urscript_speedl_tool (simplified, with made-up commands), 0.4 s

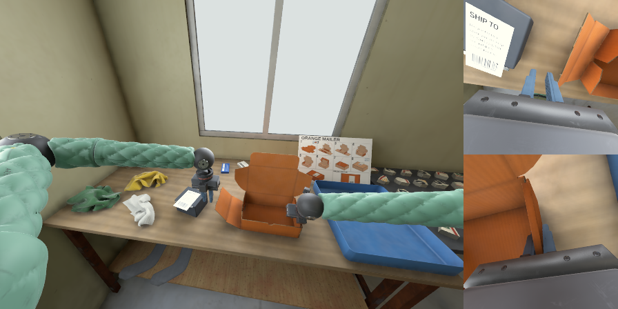R 295 601 501, 9 86 51, 99 0 -17, 9. L -108 510 518, 2 100 -1, 99 -2 -17, 20. Base. Camera 628, 0 48 88, 100 0 0

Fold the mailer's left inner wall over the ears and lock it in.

right: speedl(in_tool([-0.002, -0.002, 0.005, 0.00, 0.00, 0.00]), a=5)
right: rq_move(237)
left: speedl(in_tool([0.006, 0.007, 0.081, -0.27, 0.00, 0.00]), a=5)
left: rq_move(208)
set_base([0.000, 0.000, 0.000])
